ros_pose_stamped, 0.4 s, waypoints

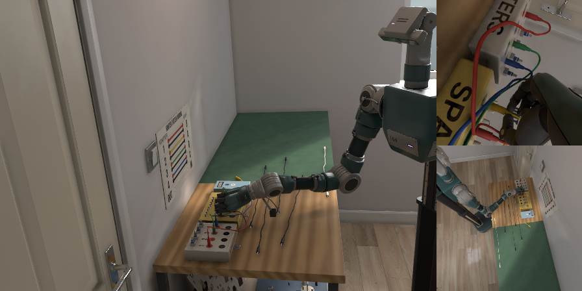R 638 -324 78, 53 -76 -36, 82 57 1, 0, tips 18 36 107, 19 55 108, 6 43 74, -10 40 66, -22 39 59. Base. Camera 1047 1065 851, -28 -90 -34, -94 32 -8
pose: {position: {x: 0.6376, y: -0.3235, z: 0.0778}, orientation: {x: 0.388, y: 0.729, z: -0.258, w: 0.502}}
gripper: {position: 0.0000}
thumb: {thumb_x: 0.0177, thumb_y: 0.0363, thumb_z: 0.1067}
index: {index_x: 0.0186, index_y: 0.0552, index_z: 0.1084}
middle: {middle_x: 0.0065, middle_y: 0.0431, middle_z: 0.0743}
ring: {ring_x: -0.0097, ring_y: 0.0402, ring_z: 0.0661}
little: {little_x: -0.0217, little_y: 0.0394, little_z: 0.0594}
base: {forward: 0.0000, left: 0.0000, turn_left: 0.000}

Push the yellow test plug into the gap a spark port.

pose: {position: {x: 0.6373, y: -0.3236, z: 0.0776}, orientation: {x: 0.387, y: 0.729, z: -0.258, w: 0.503}}
thumb: {thumb_x: 0.0198, thumb_y: 0.0534, thumb_z: 0.0954}
index: {index_x: 0.0223, index_y: 0.0383, index_z: 0.0966}
middle: {middle_x: 0.0065, middle_y: 0.0431, middle_z: 0.0713}
ring: {ring_x: -0.0097, ring_y: 0.0402, ring_z: 0.0631}
little: {little_x: -0.0207, little_y: 0.0394, little_z: 0.0564}
base: {forward: -0.0001, left: -0.0002, turn_left: 0.000}
